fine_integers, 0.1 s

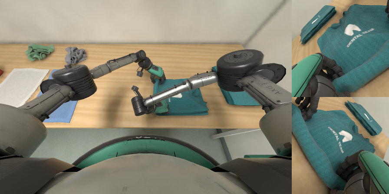R 314 -74 819, 3 -7 -100, 43 -90 8, 30, tips 15 24 125, 21 69 125, 4 69 125, -13 67 122, -28 67 109. L 512 -78 820, 0 -8 -100, 13 99 -8, 29, tips 15 -25 125, 21 -68 126, 4 -69 126, -13 -65 122, -28 -65 109. Base. Head 0 57. Camera 91 0 1356, 49 0 -87, 0 -100 0
31405,-7396,81910,29914,6716,242,2987,1503,2377,12457,2084,6868,12532,400,6860,12480,-1259,6676,12183,-2805,6687,10920,51233,-7848,82023,2097,31291,-1315,2867,1540,-2487,12489,2124,-6843,12590,429,-6865,12558,-1264,-6469,12191,-2781,-6520,10904,0,0,0,11,10001

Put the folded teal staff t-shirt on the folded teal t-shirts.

31597,-7675,81583,29998,6743,194,2141,1504,2882,12457,2086,6378,12534,403,6554,12499,-1259,6078,12184,-2704,6187,10920,51244,-8150,81689,2100,31305,-1189,1761,1491,-3080,12484,2125,-6186,12581,429,-6308,12551,-1264,-5870,12191,-2781,-6020,10904,-4,13,2,11,9996
